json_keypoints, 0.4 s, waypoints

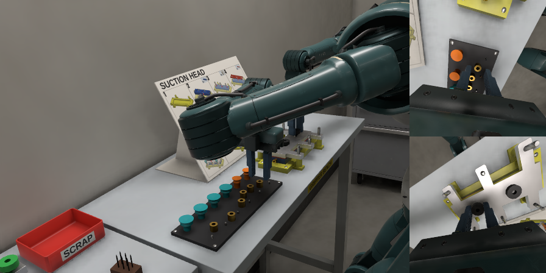R 354 -122 67, 0 0 -100, 25 97 0, 27. L 335 151 47, 1 0 -100, -100 -1 -1, 30. Base. Camera -67 893 468, 57 -75 -35, -81 -58 -8
{"right": {"points": [353.9, -122.5, 186.6, 347.9, -145.0, 66.6, 359.4, -99.6, 66.7]}, "left": {"points": [334.3, 151.2, 166.7, 310.5, 151.2, 46.5, 360.4, 151.5, 46.9]}, "base": [0.0, 0.0, 0.000]}

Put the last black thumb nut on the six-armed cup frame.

{"right": {"points": [354.0, -122.4, 184.4, 346.7, -139.4, 64.4, 361.1, -105.2, 64.4]}, "left": {"points": [336.0, 151.1, 166.5, 310.7, 151.5, 46.6, 360.6, 151.4, 46.4]}, "base": [0.0, 0.5, 0.000]}
